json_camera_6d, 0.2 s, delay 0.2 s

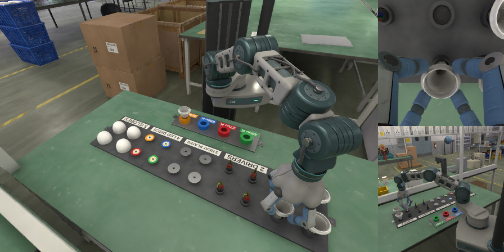R 258 217 504, 3 75 66, 29 62 -73, 50, tips 0 -36 157, 35 0 157, 0 34 157, -35 0 157. Base. Camera 575, -3 -75 -66
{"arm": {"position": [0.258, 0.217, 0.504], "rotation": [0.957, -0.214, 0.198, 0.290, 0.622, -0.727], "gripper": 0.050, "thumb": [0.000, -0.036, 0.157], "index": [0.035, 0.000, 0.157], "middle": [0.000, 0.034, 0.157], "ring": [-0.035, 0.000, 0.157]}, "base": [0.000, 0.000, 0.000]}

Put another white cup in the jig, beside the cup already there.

{"arm": {"position": [0.246, 0.163, 0.487], "rotation": [0.956, -0.214, 0.198, 0.290, 0.622, -0.727], "gripper": 0.036, "thumb": [0.000, -0.028, 0.154], "index": [0.021, 0.000, 0.152], "middle": [0.000, 0.020, 0.152], "ring": [-0.021, 0.000, 0.152]}, "base": [0.000, 0.000, 0.000]}
